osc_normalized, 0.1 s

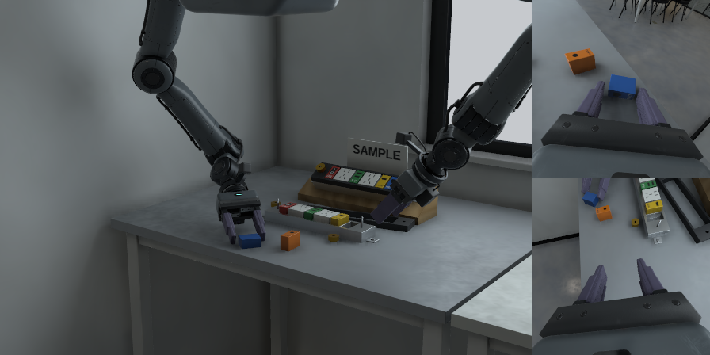R 207 -158 116, -8 66 -74, 99 12 0, 55. L 98 150 19, -42 -78 -46, -88 48 0, 58. Base. Camera -1069 -1120 611, 67 69 -26, 72 -70 -1

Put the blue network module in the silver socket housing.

[0.000, 0.000, 0.000, 0.000, 0.000, 0.000, -0.16, 0.000, 0.000, 0.000, 0.000, 0.000, 0.000, 0.28, 0.000, 0.000, 0.000]
